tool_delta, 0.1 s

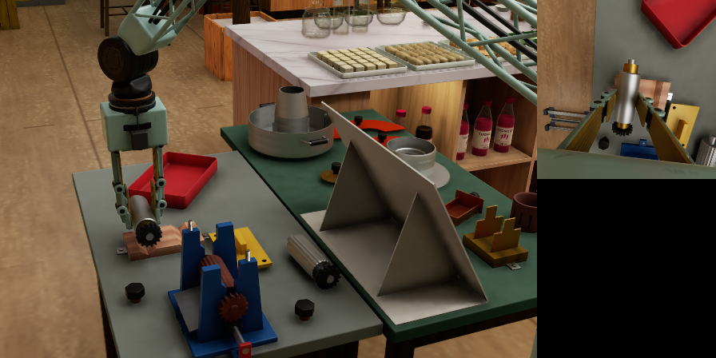R -260 672 1234, 0 100 0, 94 0 34, 46. Base. Camera 756, 0 43 90, 100 -1 0

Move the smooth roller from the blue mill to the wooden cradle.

R497501518500500500487 B500500500
